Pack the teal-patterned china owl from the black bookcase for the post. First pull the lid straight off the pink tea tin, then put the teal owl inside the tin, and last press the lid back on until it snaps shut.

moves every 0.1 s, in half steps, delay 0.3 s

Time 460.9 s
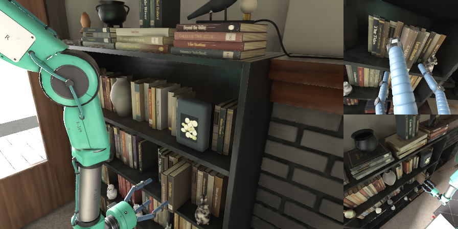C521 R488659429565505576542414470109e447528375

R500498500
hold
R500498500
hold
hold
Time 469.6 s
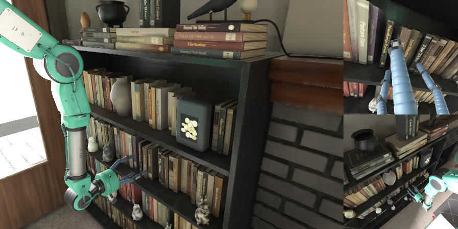C521 R460658475565506576542414471099e416527424

R524454406497502510500
R522456410499500511500
R523462421499500511500
R520466431498500508500
R515472447497500505500
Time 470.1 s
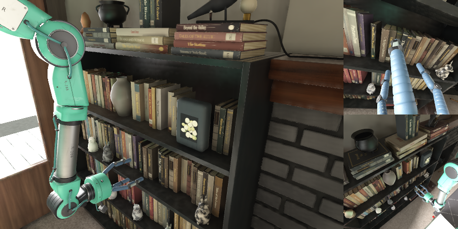C521 R461647449564515575549417474099e426512406

R513480459498502504500
R507488479
R501496494500500500500
Re511500501
hold
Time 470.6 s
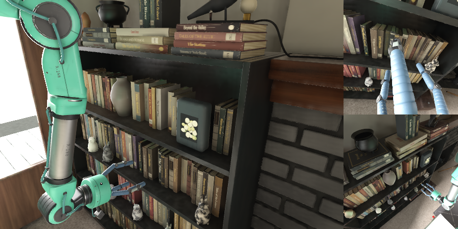C521 R466640434564521574554420476099e435499387

hold
R500498500
hold
hold
hold
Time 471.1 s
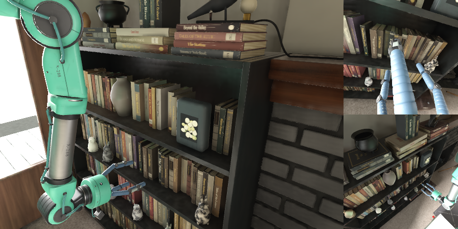C521 R466640434563521574554420476099e436498387

hold
hold
hold
hold
hold
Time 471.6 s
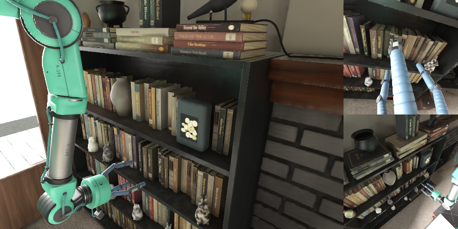C521 R466640434564521574554420476099e436498387

done
